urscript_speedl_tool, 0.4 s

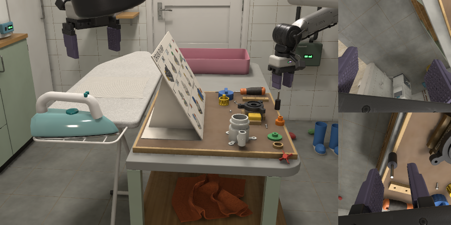R 396 398 1237, 0 100 0, -91 0 -40, 36. L -172 172 816, 0 100 0, 77 0 64, 94. Base. Camera 523, -1 38 93, 100 1 0

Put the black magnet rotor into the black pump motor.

speedl(in_tool([0.006, -0.022, 0.012, 0.00, 0.00, 0.03]), a=5) # right
rq_move(157) # right
speedl(in_tool([0.000, 0.000, 0.000, 0.00, 0.00, 0.00]), a=5) # left
rq_move(0) # left
set_base([0.000, 0.000, 0.000])
